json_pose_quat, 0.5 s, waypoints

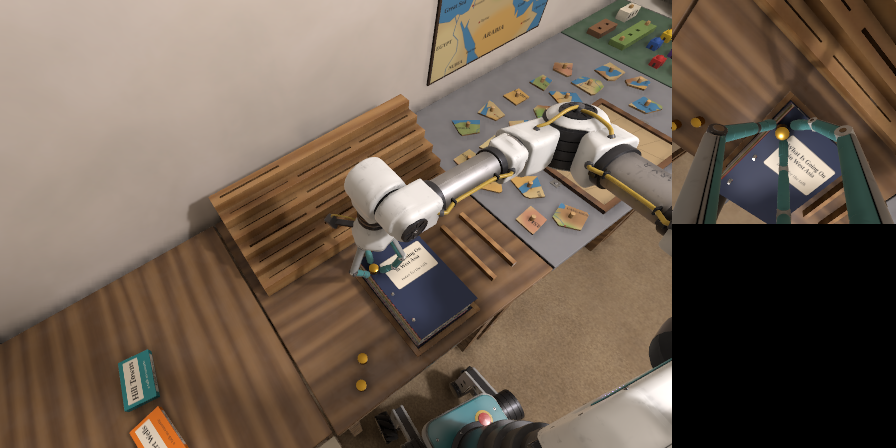R 457 107 839, 1 1 -100, 39 -92 0, 26, tips 0 -20 199, 15 9 199, -18 10 199. Base. Camera 125 276 1607, 52 -15 -84, -41 -91 -9
{"arm": {"position": [0.457, 0.107, 0.839], "rotation": [0.003, -0.980, -0.200, -0.003], "gripper": 0.026, "thumb": [0.000, -0.020, 0.199], "index": [0.015, 0.009, 0.199], "middle": [-0.018, 0.010, 0.199]}, "base": [0.000, 0.000, 0.000]}

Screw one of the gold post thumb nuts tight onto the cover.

{"arm": {"position": [0.454, 0.106, 0.840], "rotation": [0.000, -0.829, -0.559, 0.000], "gripper": 0.027, "index": [0.017, 0.010, 0.199], "middle": [-0.017, 0.010, 0.199]}}
